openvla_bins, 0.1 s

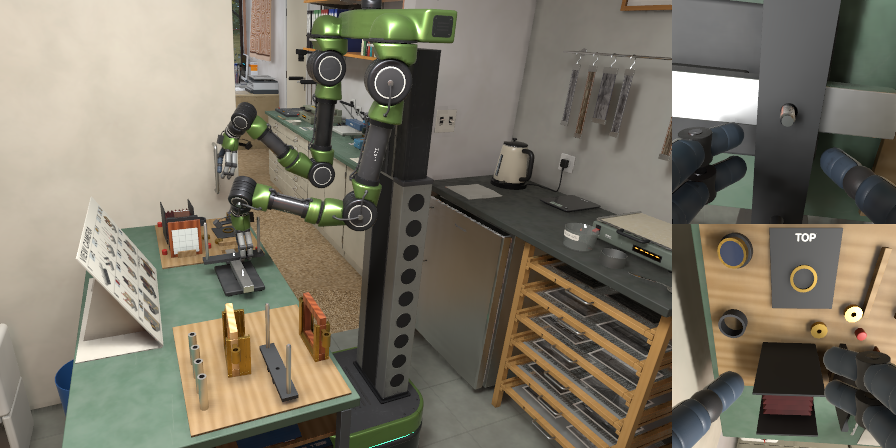R -416 -192 1742, -27 92 27, 54 38 -75, 50, tips 0 -34 146, 12 33 146, -12 33 146. L -298 91 1518, 1 93 38, -41 -34 85, 47, tips 0 32 145, 12 -33 147, -12 -31 147. Base. Camera 1605, 4 -93 -38

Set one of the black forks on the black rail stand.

128 128 128 128 128 128 103 128 128 128 128 128 128 128 128 128 130 121 121 129 126 128 98 128 128 128 128 129 129 128 128 128 128 128 128
